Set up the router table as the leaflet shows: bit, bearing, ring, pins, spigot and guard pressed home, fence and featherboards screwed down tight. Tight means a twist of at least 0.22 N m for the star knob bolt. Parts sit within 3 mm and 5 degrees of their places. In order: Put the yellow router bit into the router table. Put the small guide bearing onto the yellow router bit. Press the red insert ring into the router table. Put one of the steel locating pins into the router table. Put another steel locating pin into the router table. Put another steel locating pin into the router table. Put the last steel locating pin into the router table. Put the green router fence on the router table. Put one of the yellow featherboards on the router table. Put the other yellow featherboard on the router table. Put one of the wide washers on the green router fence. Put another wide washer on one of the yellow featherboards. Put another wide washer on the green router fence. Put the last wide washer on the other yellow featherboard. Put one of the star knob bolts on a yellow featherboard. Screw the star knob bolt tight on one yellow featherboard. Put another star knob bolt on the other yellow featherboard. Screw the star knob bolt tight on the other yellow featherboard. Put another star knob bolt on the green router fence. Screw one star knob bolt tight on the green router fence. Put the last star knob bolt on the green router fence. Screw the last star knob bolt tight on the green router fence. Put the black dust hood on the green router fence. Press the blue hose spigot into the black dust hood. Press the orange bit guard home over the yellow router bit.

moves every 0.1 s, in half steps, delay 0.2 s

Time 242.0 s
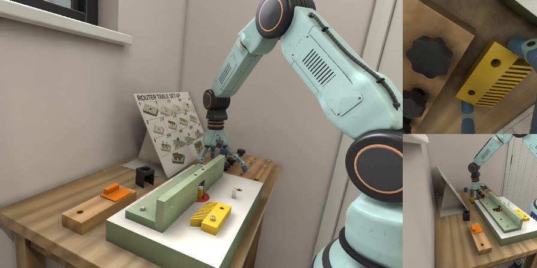C514 R521580456509599496409510541136t500388626i553525647m448525647e544461400

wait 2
R500490500
R500478498
R502462498
R502446496
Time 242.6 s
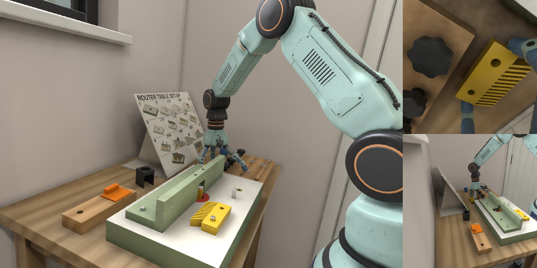C514 R521580456509599496409510541136t500388626i553525647m448525647e545461399

R503428488
R504416480
R509416465
R512424451
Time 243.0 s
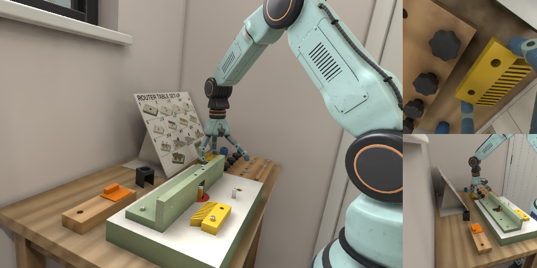C514 R522568455509599496409510541136t500388626i552525647m448525647e548455394

R517440434
R520460422
R521476414
R523488410
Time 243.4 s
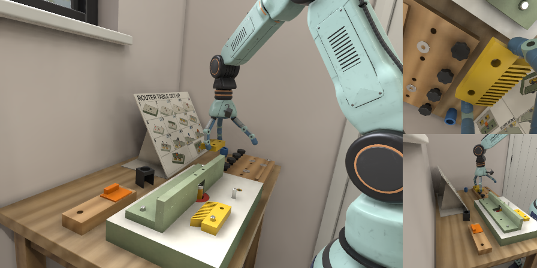C514 R524552444509600497409510541136t500388626i552525647m448525647e554445381

R523494410
R523496408
R523498410
R523502410496502500500
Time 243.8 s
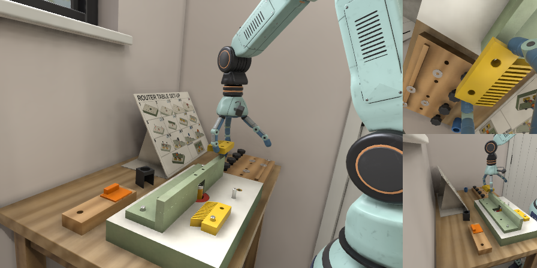C514 R529548425509600497409510541136t500388626i552525647m448525647e562438365

R523512410
R522522418
R517534436
R511544457
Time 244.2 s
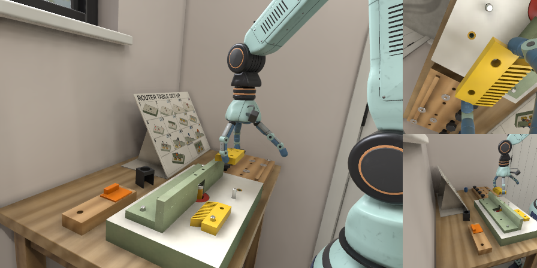C514 R534549405509600496409510541136t500388626i552525647m448525647e570434353

R504540478
R501528492
R500514498500500500500
hold
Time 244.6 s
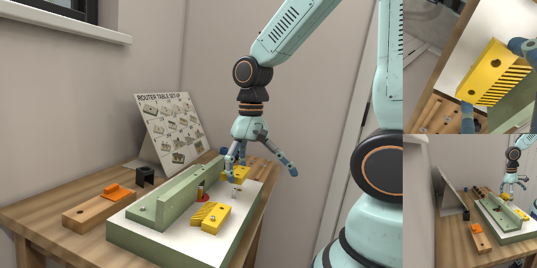C514 R537558395509599496409510541136t500388626i552525647m448525647e572434352

hold
hold
R500504502500500502500
R500508502502500506500
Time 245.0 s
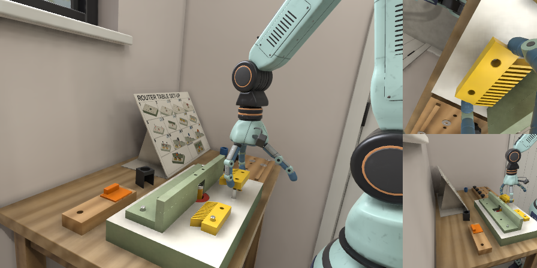C514 R537559394509599496409510541136t500388626i552525647m448525647e571434353

R500510502502500506500
R500508500502500506500
R500506500
R500504500
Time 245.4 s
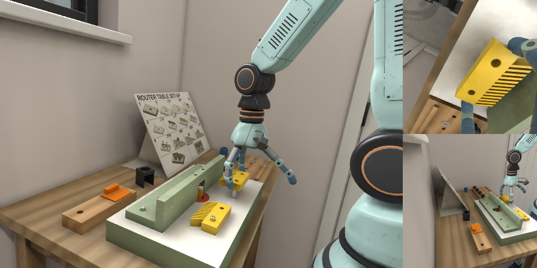C514 R537561395506600497409507541136t500388626i552525647m448525647e571434353

R500506500
hold
R500504500
R500504500
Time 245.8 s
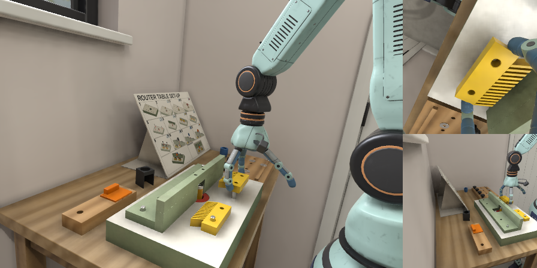C514 R537563395505600497409506541136t500388626i552525647m448525647e570434353

R500506500
R500510500
R500510500
R500510500
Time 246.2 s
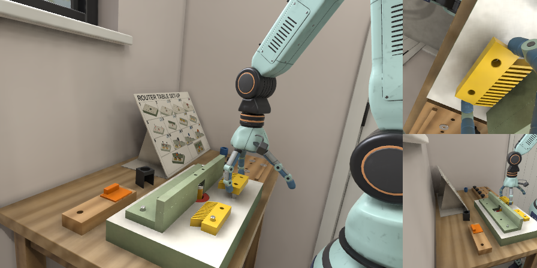C514 R537564395505600497409506541136t500388626i553526647m448525647e570434354

R500508500
R500508500
R500510500
R500510500
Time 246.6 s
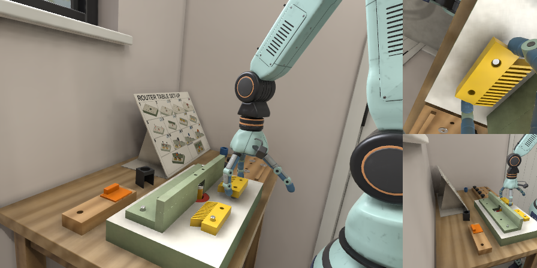C514 R537566395505600497409506541136t500388626i553526647m448525647e568434355

R502508500
R502508500
R500510500
R500510500
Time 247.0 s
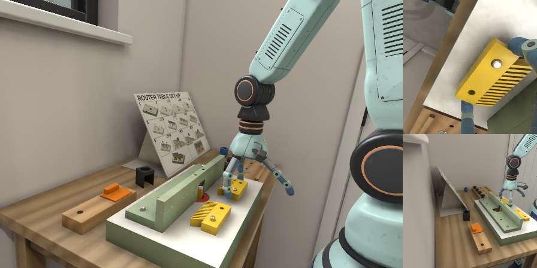C514 R537568395505600497409506541136t500388626i553526647m448525647e566435357

R500500500
hold
hold
hold
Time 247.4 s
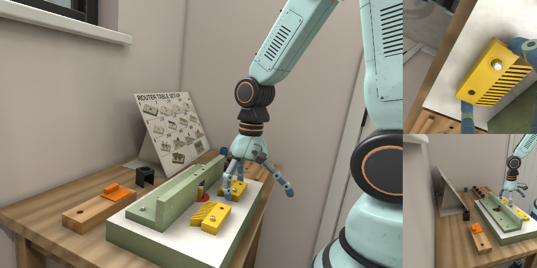C514 R537569395505600498409505541136t500388626i553526647m448525647e566435357

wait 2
Rt500504503i487499500m513499500
Rt500532519i500505499m500505499
Rt500541519
Rt500534514
Rt500511505i496501500m504501500
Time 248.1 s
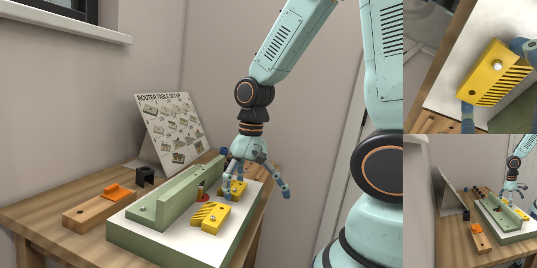C514 R537569395505600497409506541127t500405638i554528647m447527647e566435357

R500496502t500505501i506506500m492507500
R500492502t500503500i507507500m491508500
R500484500i508507500
R500474500i503502500m498501500
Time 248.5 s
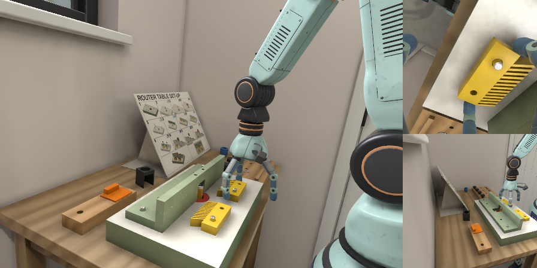C514 R537568395505600497409506541118t500428647i557532647m444532647e566435357

R500470500i499499500
R500470500
R500480500m501499500
R500492500
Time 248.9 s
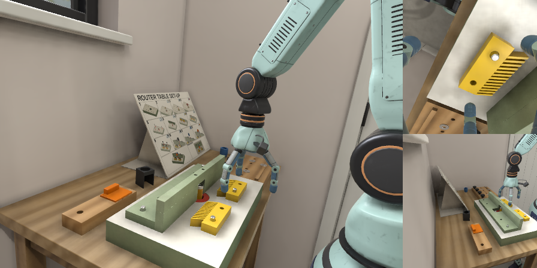C514 R537563395505600497409505541124t500431647i561536647m439535647e570434354

hold
R500500500
hold
Rt500499500i501500500
Rt500496501i504502501m496502501
Rt500491501i508504501m492504501
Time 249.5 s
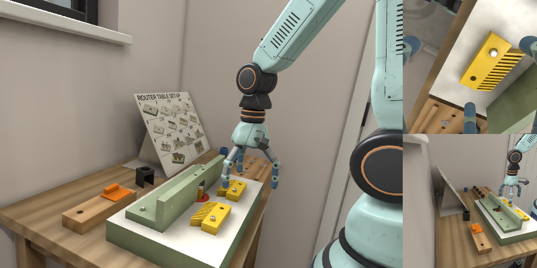C514 R537561395505600497409506541123t500430647i560535647m440535647e571434352

Ri509505500m490505500
Rt500492499i507504499m493504499
Rt500495499
hold
hold
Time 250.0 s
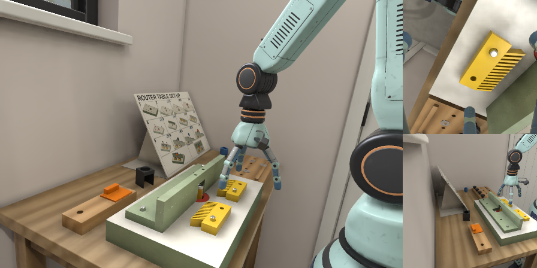C514 R537561395505600497409506541142t500420647i570540647m430540647e571434352

R500500504t500501500i499499500m501500500
R508500519500498500500t500513500i489494500m511494500
R519500539500496500500
R531500566500492502500t500511500i490494500m510494500
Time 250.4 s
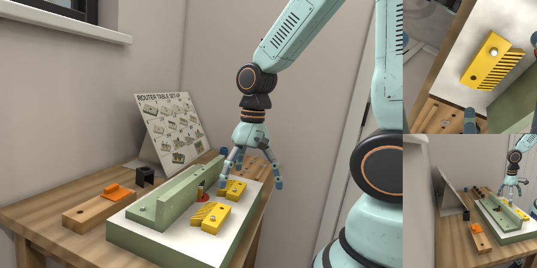C514 R537561396505600497409506541142t500419646i570540647m430540647e571434352

R539498585502488502500t500507500i491495500m509495500
R544500595502486500500t500505500i490494500m510494500
R544500599502484500500t500505500i490494500m510494500
R544500601502482500500t500505500i490494500m509494500
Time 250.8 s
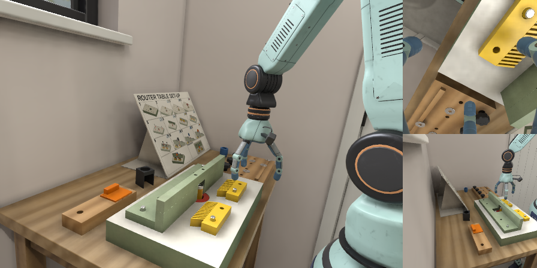C514 R544560411504600497406504535115t500434647i556533647m444533647e568435357

R546498597504482500500t500507500i490494500m510494500
R546498597504480502500t500508500i490494500m510494500
R544500597502480502500t500509500i490494496m510494497
R544500599502480500500t500509500i490494492m510494492
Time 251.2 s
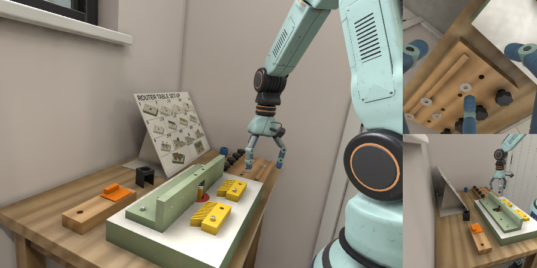C514 R554560432503600498402503522092t500441647i544525647m455525647e565438369

R544500599502480500500t500509500i489494488m510494489
R544500597502480502500t500509499i490494489m511494489
R546500599504482502500t500512493i490495493m510495493
R546502599504484502500t500512489i497498497m508496496
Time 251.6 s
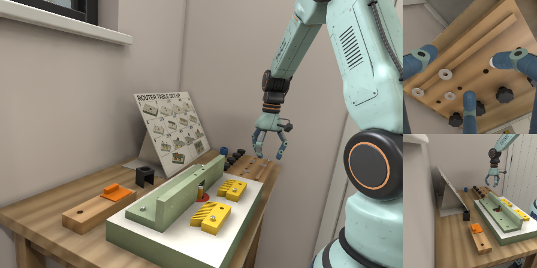C514 R564560453501600498400502506063t500452647i530517637m469518638e566443384

R542504595502484500500t500512487i496498499m502499498
R539512587502486500500t500511492i497498500m503498500
R534522574502490500500t500509496m501499500
R522526548t500504501i499500500
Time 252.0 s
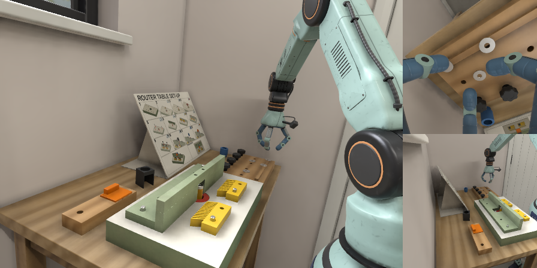C514 R574561475500600499400500494042t500467635i524514633m477513632e570450400

R510524525502498500500t500499501i493496496m507496496
R503514508t500495501i499500500m501500500
R500504502t500505498i498499499m502499499
Rt500504499i503501502m497502502
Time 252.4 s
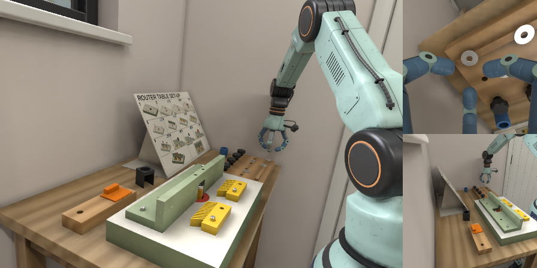C514 R578566484500600499400500490033t500472634i520511631m480511631e572458410

Rt500504499i502501501m498501501
R500502500
R500516500
R500530498
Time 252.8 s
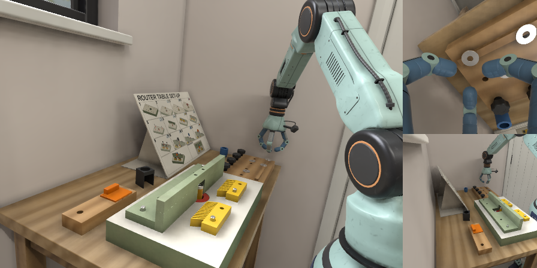C514 R578566484500600500400500490033t500475633i521512632m479512632e572458410

R500538498
R500540500
R500532500
R500520500
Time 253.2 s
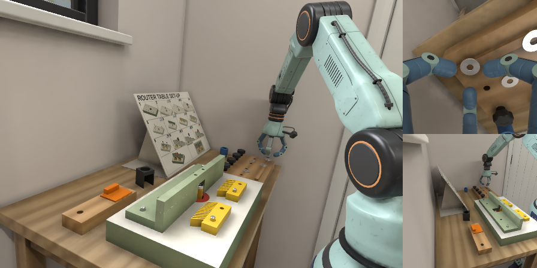C514 R578573484500600500400500490033t500475633i521512632m479512633e572460412

hold
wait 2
Rt500505500i497498501m504498500
hold
Rt500505500i496498501m504497500
